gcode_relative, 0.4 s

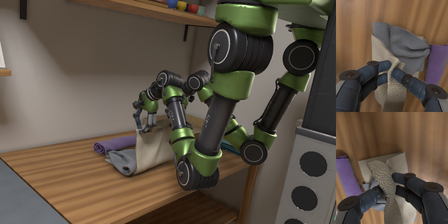R 515 -99 181, 18 0 -98, -98 6 -18, 0, tips 0 -7 142, 12 7 144, -12 8 145. L 516 83 177, 17 0 -98, 98 4 17, 0, tips 0 8 142, 12 -9 145, -12 -10 145. Base. Camera -284 892 533, 62 -75 -23, -74 -66 13

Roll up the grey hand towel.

T1 G91 G1 X36.7 Y1.7 Z14.5 A0.0 B-2.0 C0.0 S0.0
T2 G91 G1 X36.7 Y1.5 Z14.9 A-0.1 B-2.1 C0.3 S0.0
